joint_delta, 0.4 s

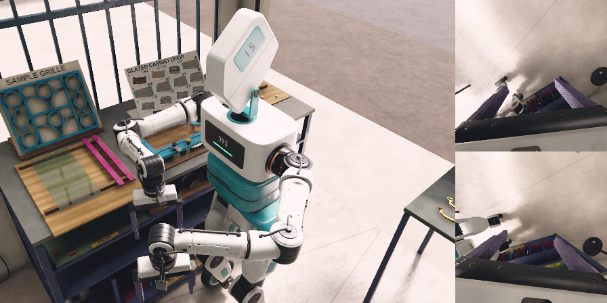R joints 85 10 -74 92 84 -100 15, 434 27 127, 4 8 -100, 91 -42 0, 127. L joints 94 40 -87 78 97 -95 -78, 536 234 129, -4 -8 -100, 89 -45 0, 127. Torso joints 369. Base. Camera 836 794 1123, -53 -59 -61, -77 64 4

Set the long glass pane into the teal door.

R500501500502500500501500 L500501500502500500502500 B613499496
